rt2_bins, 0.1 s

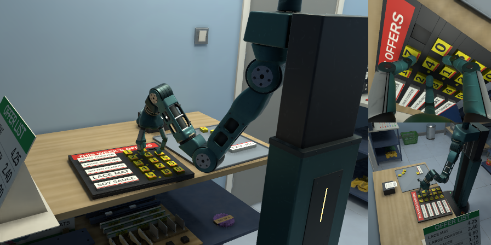R 463 183 834, 3 5 -100, -100 7 -3, 58, tips 0 -41 155, 35 20 154, -27 15 153. Base. Camera -674 780 1377, 79 -52 -32, -54 -84 5

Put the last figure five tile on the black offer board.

0 133 128 129 138 131 118 175 128 129 128 127 128 128 128 128 128 128 128 128
